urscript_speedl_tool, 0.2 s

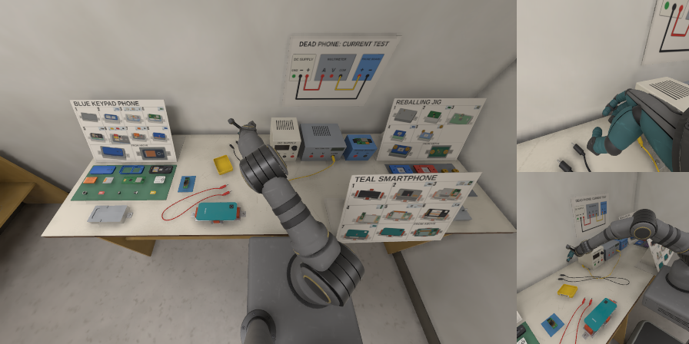R -72 599 670, -51 73 46, 67 0 75, 15, tips 14 20 90, 14 58 92, 5 37 63. Base. Camera 736, 0 82 57, 100 0 0

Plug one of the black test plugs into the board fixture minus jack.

speedl(in_tool([-0.131, 0.010, 0.163, 0.01, -0.01, 0.01]), a=5)
rq_move(208)
set_thumb([0.000, 0.000, 0.000])
set_index([0.000, 0.000, 0.000])
set_middle([0.000, 0.000, 0.000])
set_base([0.000, 0.000, 0.00])
